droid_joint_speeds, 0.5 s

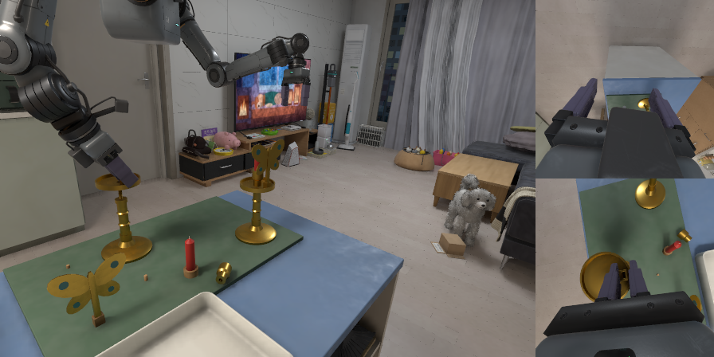R joints -18 105 -86 99 41 26 -125, 107 -567 213, 38 38 -84, 71 -71 0, 19. L joints 33 -13 -28 80 35 -115 36, 536 -19 332, -2 -17 -98, 61 -78 12, 94. Torso joints 723. Base. Camera 379 -1208 456, 6 94 -34, 100 -4 5

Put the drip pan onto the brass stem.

[0.00, -0.03, 0.01, -0.03, -0.01, 0.03, -0.01, 1.00, 0.00, 0.00, 0.00, 0.00, 0.00, 0.00, 0.00, 0.00, 0.000, 0.000, 0.000, 0.000]
